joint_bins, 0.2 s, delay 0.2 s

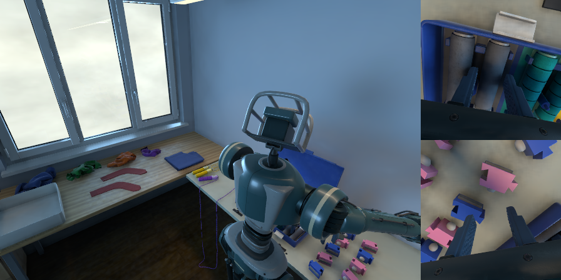R joints 78 41 -118 110 66 -60 23, 360 -170 104, 0 1 -100, -82 57 0, 46. L joints 63 17 -112 96 58 -66 91, 325 32 40, 0 0 -100, 0 100 0, 39. Torso joints 501. Base. Camera -578 -407 1064, 55 71 -44, 79 -61 -1

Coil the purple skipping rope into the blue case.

131 125 127 120 135 131 93 107 132 131 124 141 128 125 116 98 128 128 128 128
